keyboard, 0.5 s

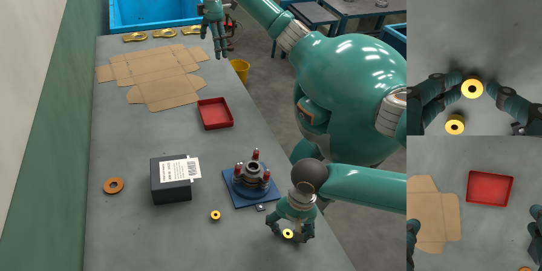R 22 443 888, 0 100 0, 39 0 -92, 126, tips 0 -75 146, 12 74 147, -12 74 147. L 207 696 353, 0 100 -1, -97 0 23, 29, tips 0 23 145, 12 -23 146, -12 -24 146. Base. Camera 715, -1 70 72, 100 1 0

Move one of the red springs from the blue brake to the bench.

L> r17 z4
